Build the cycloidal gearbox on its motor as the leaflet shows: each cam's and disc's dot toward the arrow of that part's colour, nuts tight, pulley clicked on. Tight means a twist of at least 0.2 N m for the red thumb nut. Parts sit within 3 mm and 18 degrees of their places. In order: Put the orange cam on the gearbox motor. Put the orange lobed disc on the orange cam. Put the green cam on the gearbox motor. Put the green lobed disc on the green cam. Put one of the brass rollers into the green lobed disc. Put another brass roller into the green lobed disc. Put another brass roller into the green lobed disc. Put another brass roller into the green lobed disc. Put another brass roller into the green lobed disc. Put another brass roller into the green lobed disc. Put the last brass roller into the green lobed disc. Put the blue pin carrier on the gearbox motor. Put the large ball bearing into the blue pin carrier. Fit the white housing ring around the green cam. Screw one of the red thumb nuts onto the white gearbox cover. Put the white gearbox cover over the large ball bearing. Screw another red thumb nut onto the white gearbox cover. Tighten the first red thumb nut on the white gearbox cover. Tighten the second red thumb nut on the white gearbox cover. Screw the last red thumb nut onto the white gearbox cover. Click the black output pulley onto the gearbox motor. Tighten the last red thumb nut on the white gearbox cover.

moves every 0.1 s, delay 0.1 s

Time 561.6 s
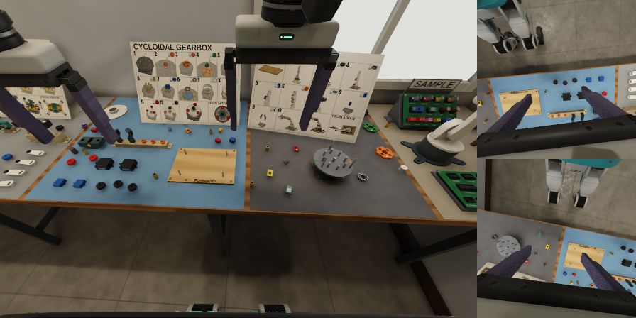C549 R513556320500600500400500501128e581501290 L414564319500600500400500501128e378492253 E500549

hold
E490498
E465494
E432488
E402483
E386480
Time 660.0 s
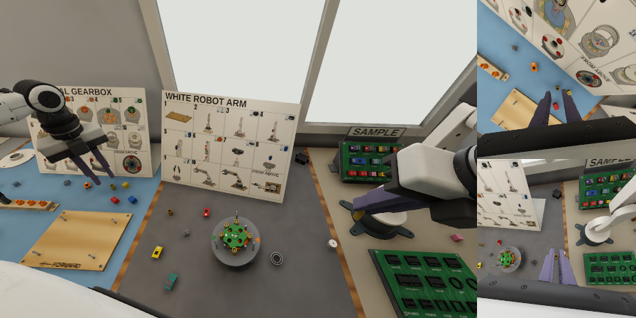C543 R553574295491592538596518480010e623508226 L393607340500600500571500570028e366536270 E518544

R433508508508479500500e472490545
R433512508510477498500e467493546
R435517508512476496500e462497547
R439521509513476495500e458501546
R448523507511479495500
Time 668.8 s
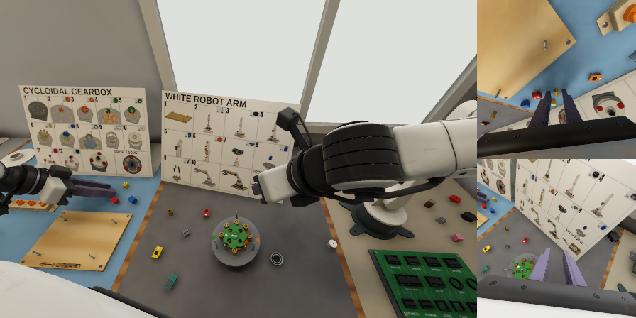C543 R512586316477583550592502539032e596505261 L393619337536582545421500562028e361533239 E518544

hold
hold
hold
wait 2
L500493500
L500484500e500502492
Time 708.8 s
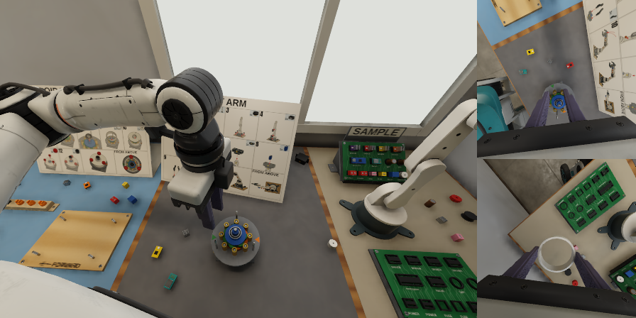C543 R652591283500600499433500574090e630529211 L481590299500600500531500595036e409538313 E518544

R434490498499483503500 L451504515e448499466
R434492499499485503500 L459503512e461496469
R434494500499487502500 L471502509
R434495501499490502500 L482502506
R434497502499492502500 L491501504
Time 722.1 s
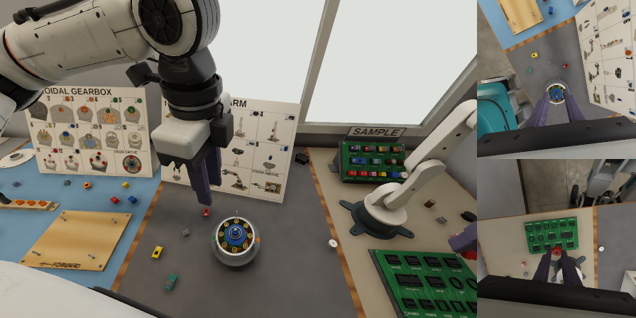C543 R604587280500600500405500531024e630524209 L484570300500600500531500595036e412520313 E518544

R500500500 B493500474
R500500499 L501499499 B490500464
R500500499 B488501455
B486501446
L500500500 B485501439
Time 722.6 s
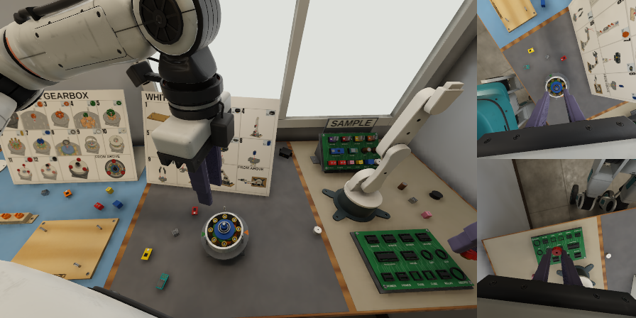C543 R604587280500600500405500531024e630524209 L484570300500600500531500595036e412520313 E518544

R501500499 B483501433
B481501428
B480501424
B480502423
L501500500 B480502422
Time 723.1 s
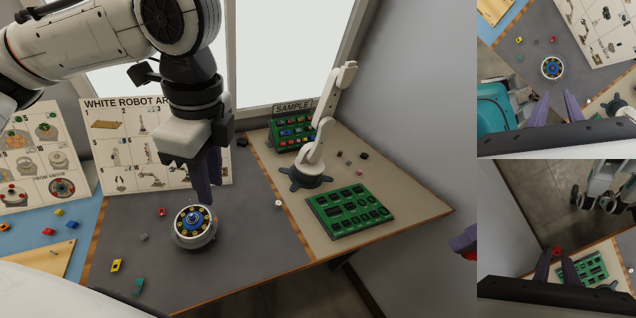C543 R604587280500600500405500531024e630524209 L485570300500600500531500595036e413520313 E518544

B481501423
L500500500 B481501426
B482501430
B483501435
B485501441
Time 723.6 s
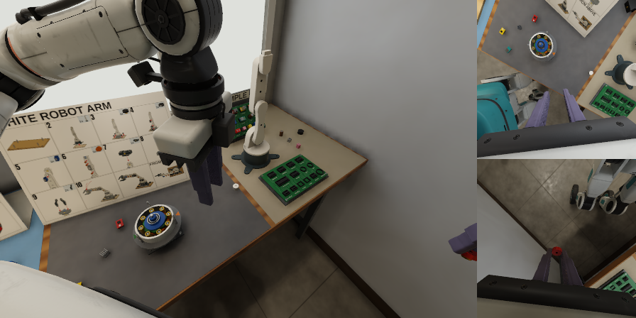C543 R604587280500600500405500531024e630525209 L485570300500600500531500595036e413520313 E518544

B487501449
B490501458
R499500501 L499500500 B492500468
B494500478
B497500488
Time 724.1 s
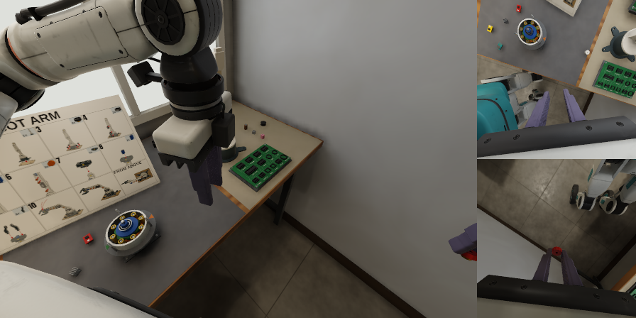C543 R604587280500600500405500531024e630524209 L485570300500600500531500595036e413520313 E518544

R499500501 L499500500 B495500497
B484500500
B468500500
B456500499
B453500499
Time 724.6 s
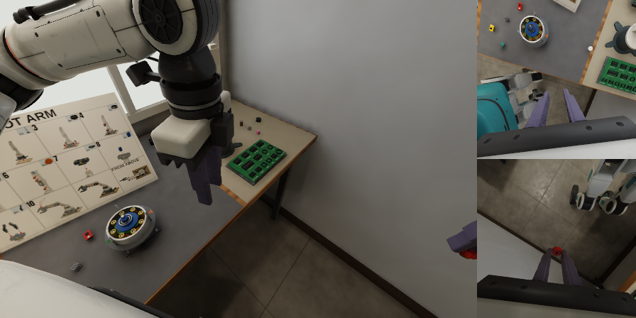C544 R604588280500600499405500531024e630524209 L484570300500600499531501595036e412520312 E518544

B459500499
B473500500
hold
B500500506
R501501502 B502500516
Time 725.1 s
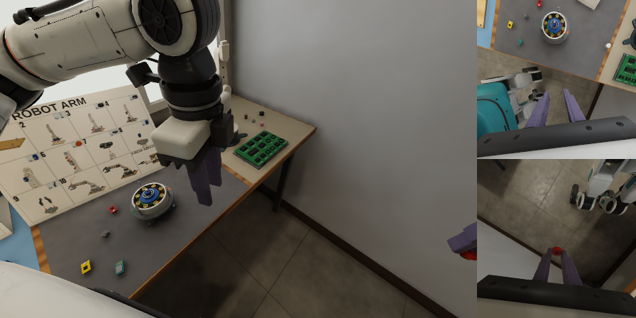C543 R604587280500600501405500531024e630525210 L484570300500600500531500595036e413520314 E518543

B501500527
R499499500 B500500536
L499501501 B500500545
B500500554
R499500500 L499500500 B499500562
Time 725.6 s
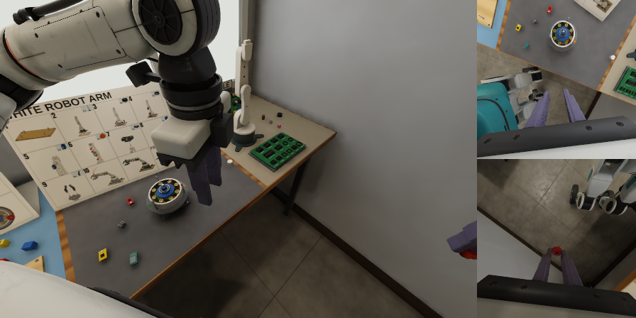C543 R604587280500600500405500531024e630524210 L484570300500600500531500595036e412520313 E518544

B499500568
B500500572
R500500501 B500500575
L500500500 B500500577
B500500578
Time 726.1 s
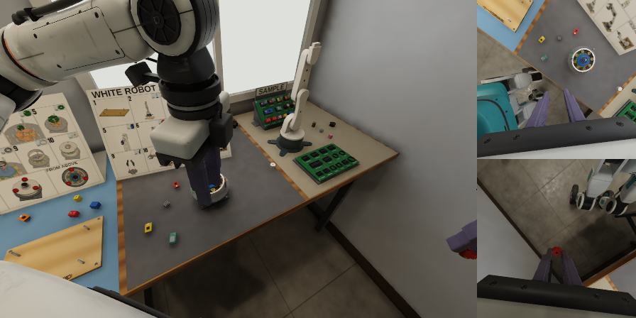C543 R604587280500600500405500531024e630524210 L484570300500600500531500595036e412520313 E518544

B500500577
B500500575
B500500571
B500500566
B500500560
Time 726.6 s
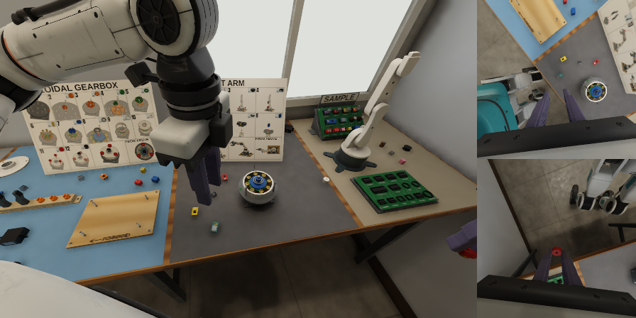C543 R604587280500600500405500531024e630524210 L484570300500600500531500595036e412520313 E518544

B500500552
R500500499 B500500543
B500500534
L501500500 B500500524
R501500500 B500500514
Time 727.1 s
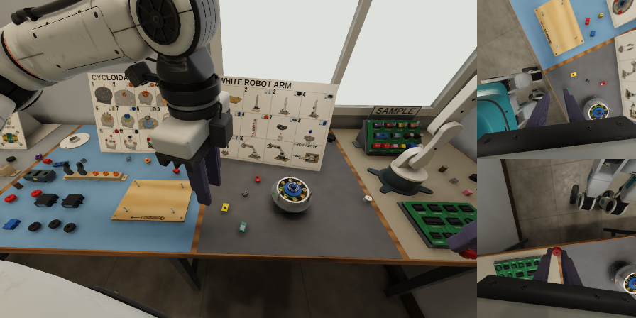C543 R604587280500600500405500531024e630524210 L484570300500600500531500595036e412520313 E518544

R501500499 L501500500
hold
hold
hold
hold
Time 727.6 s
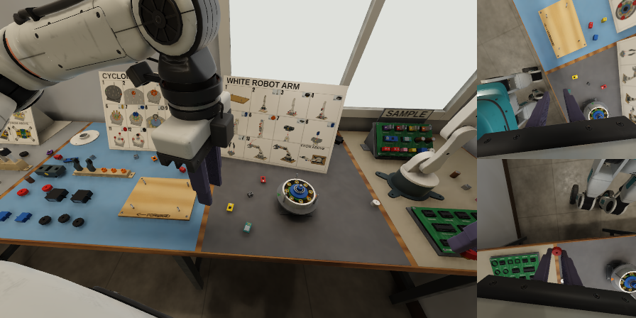C543 R604587280500600500405500531024e630524210 L484570300500600500531500595036e412520313 E518544

B507500500
B520500499
B536500499
B548500499
B553500498
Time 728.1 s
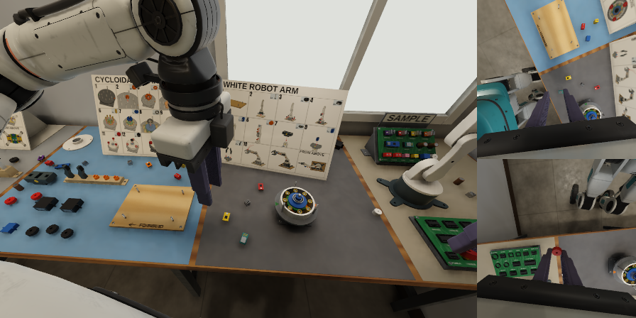C543 R604587280500600500405500531024e629524207 L484570300500600500531500595036e412520311 E518544

B552500498
B545500499
B533500499
B516500499
hold
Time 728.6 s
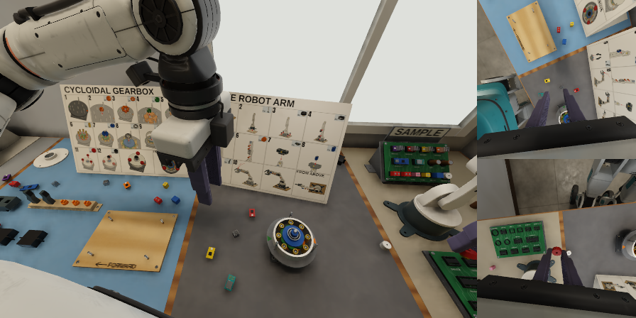C544 R604588280500600499405500531024e629524208 L484570300500600499531501595036e412520311 E518544

hold
hold
hold
hold
hold
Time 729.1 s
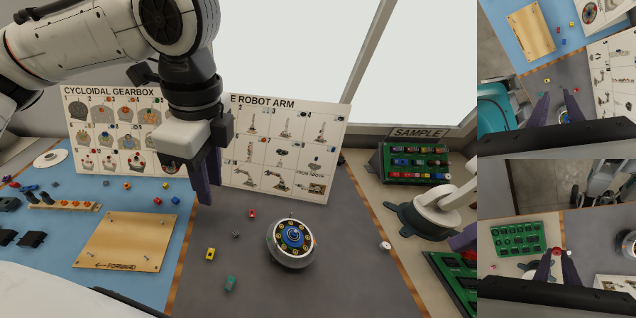C543 R604587280500600500405500531024e630524209 L484570300500600500531500595036e412520313 E518544

L493501503501501500521
L484502507501501501500
L473504512502502502500
L463505517503503502500
L452507522504504503500
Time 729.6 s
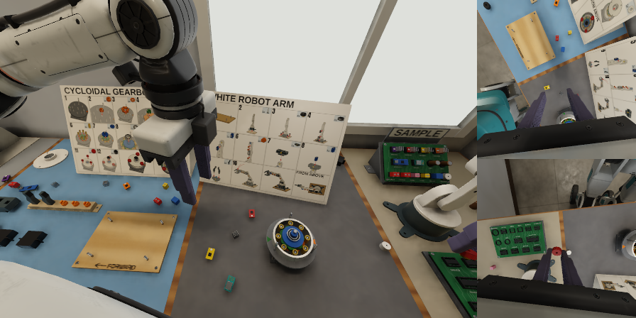C543 R604587280500600500405500531024e630524210 L475571304498600502534498594057e406522311 E518544

L445507526505504504500
L442507527506505504500
L441507527506505505500
L440506527505505505500
L440505528505505505500
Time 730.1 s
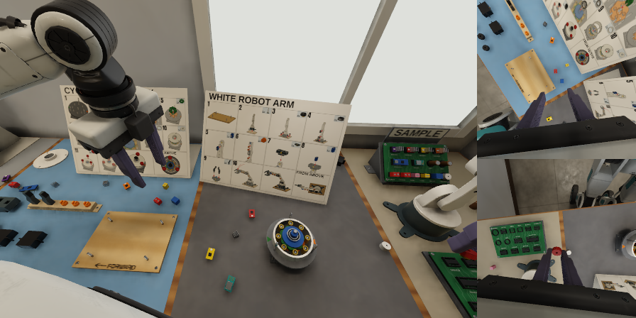C543 R604587280500600500405500531024e630524210 L445575319492599512542492590057e382529294 E518544

L440505528506504505500
L440504528506504506500
L440503528505505506500
L440502528505505506500
L440501528505504506500
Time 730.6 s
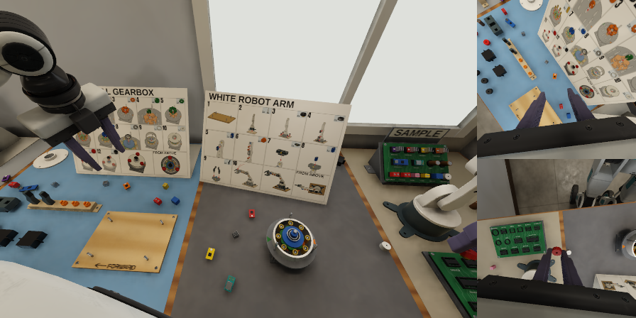C543 R604587280500600500405500531024e630524209 L411577334485596522551489585057e368534273 E518544

L440500529505504506500
L440500529505504507500
L440500529505504507500e496503489
L440498529505504507500e497503493
L440496529504504507500e498501498
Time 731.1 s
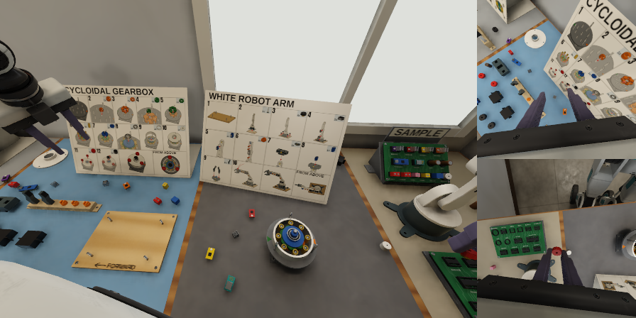C543 R604587280500600500405500531024e630524210 L378577349476592530559489580057e364534263 E518544

L440495529504503507500e500499503
L440494529504503507500e501499508
L441493529503504507500e504500512
L441493529503504507500
L441495529503504508500
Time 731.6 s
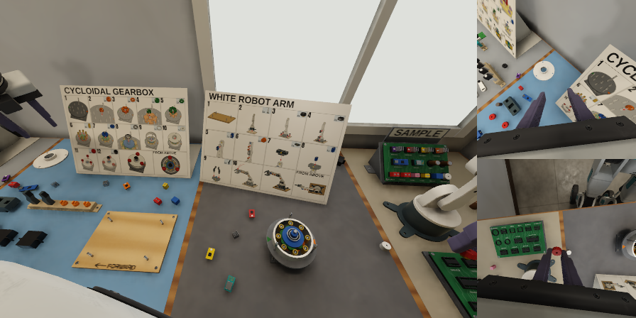C543 R604587280500600500405500531024e630524210 L345575364468588536565493575057e365535265 E518544

L442500529502503508500
L449511526502503507500
L457523523502503506500
L467536518502502505500
L476547514502501504500e509508516
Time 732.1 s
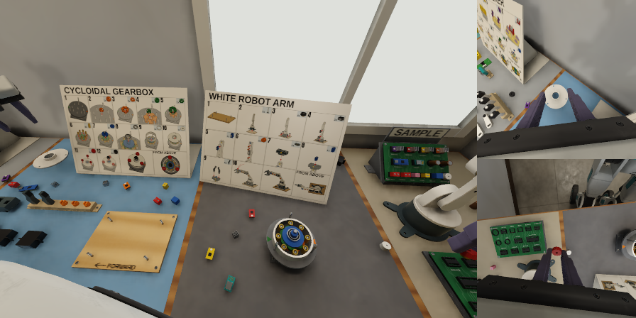C543 R604587280500600500405500531024e630524210 L317581376461583540570499571057e371535279 E518544

L486549509e508509512
L493543506501500502500
L498532504
L500521502
L500510500
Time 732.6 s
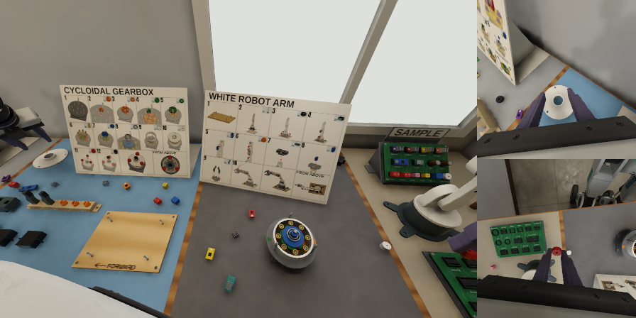C543 R604587280500600500405500531024e630524209 L311604379458581541571500571057e375540286 E518544

hold
L501500501
hold
hold
hold
L500507501
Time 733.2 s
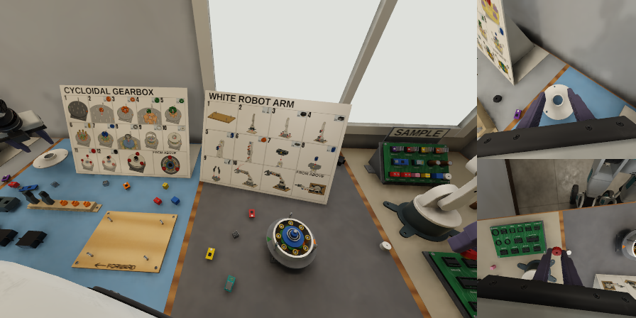C543 R604587280500600500405500531024e630524210 L311605380458581541571500571057e376541287 E518544

L499515501
L499522501
L499525501
L500521501
L500514500500500500460
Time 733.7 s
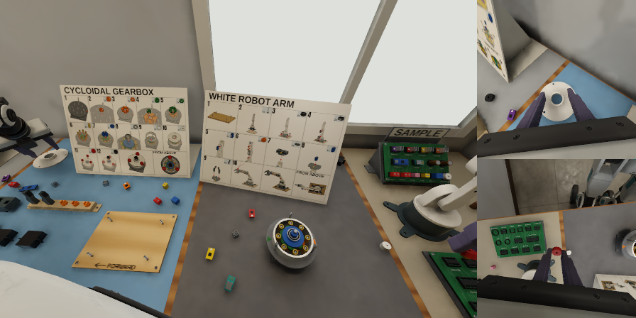C543 R604587280500600500405500531024e630524210 L311614380458581541571500571057e379545290 E518544

L499506499500500500460
L499502500500500500460
L500500500
hold
L500500500500500500462
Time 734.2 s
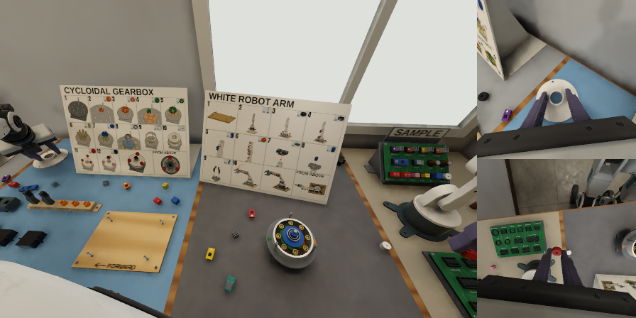C543 R604587280500600500405500531024e630524210 L310618380459581541571500571038e381548292 E518544

hold
hold
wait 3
L500492500
L501483500
L502470498501499499500
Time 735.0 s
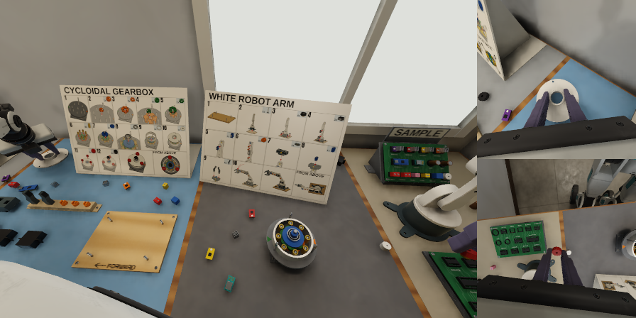C543 R604587280500600500405500531024e630524209 L311617380458581541571500571038e380547291 E518544

L506461495502496497500
L516457488503490493500
L526458481504484489500
L536463473506477486500
L544470468507472483500
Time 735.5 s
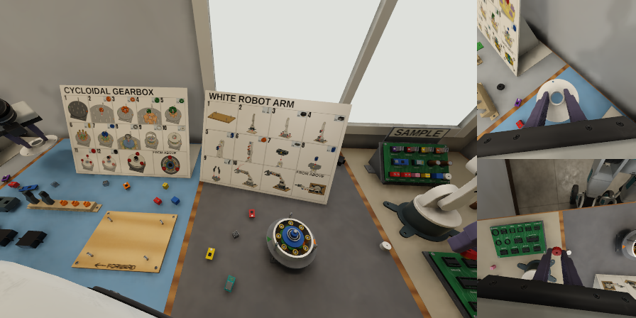C543 R604587280500600500405500531024e630524210 L317596375460583539559491580038e370537278 E518544

L548478466506469482500
L550484466505468481500
L552488466504468482500
L554490466503468483500
L556493466502468483500
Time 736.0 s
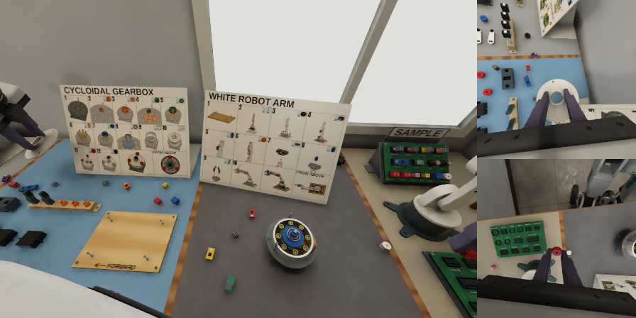C543 R604587280500600500405500531024e630524210 L343584357468590530500469595038e364534262 E518544

L558495466501468483500e498503494
L560497468500468484500
L561498469499469485500
L563499470497471486500
L564501471496472486500
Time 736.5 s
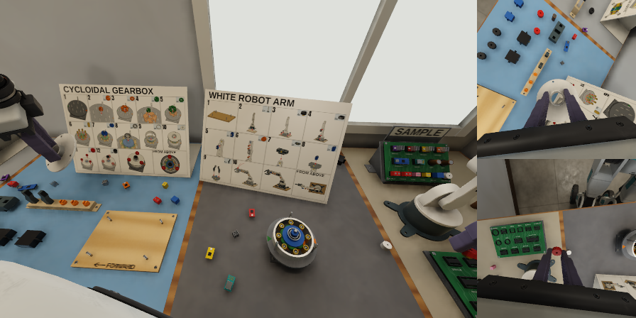C543 R604586280500600500405500531024e630524210 L374580339480596517438474574038e363534258 E518544

L564502473495473487500
L564502474494475488500
L565503474493477488500
L566503475492477489500
L566503475492478490500e509497525
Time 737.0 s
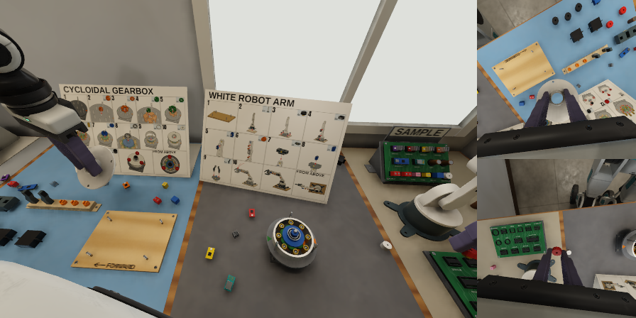C543 R604586280500600500405500531024e630524210 L408580324496600504407495536038e365534265 E518544

L566503476491479490500e512496526
Re499498500 L567502477491480490500e514496529
L567502477490481491500e517498532
L567501478490482492500e521498534
L568502479489482493500e524498536
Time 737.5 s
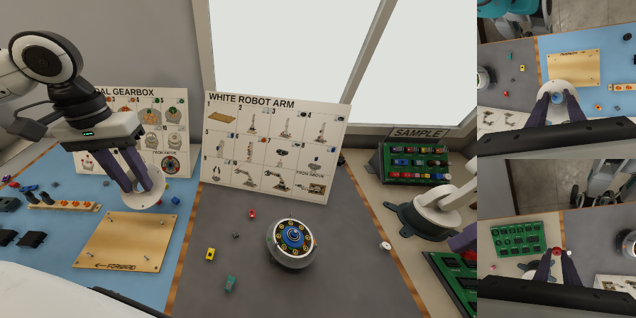C543 R604587280500600500405500531024e630524209 L444582311512599491401512496038e372533281 E518544

L568501480488482493500e528498536
L568501482488482493500
L568502483488483494500
L568502484488483495500
L568503486487483496500
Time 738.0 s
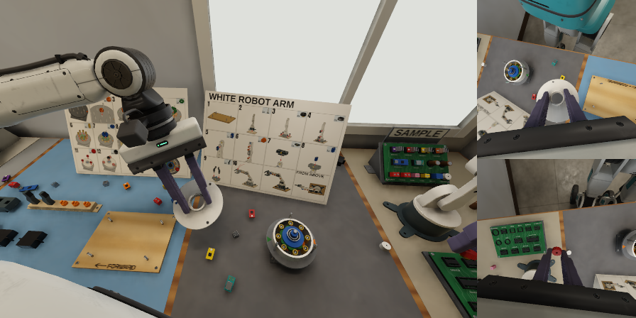C543 R604587280500600500405500531024e630524210 L480584301527594478410517461038e389533301 E518544

L568504487487484496500e545503527
L568505488487484496500
L567505490487484497500
L559508492488486498500
L549510493490489498500
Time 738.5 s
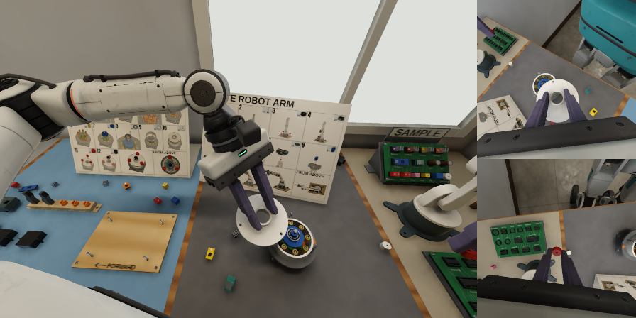C543 R604587280500600500405500531024e630524210 L515586294539586467427507433038e414535315 E518544

L534511495493492498500
L520511497495496499500
L510507499497498499500
L504503499
hold
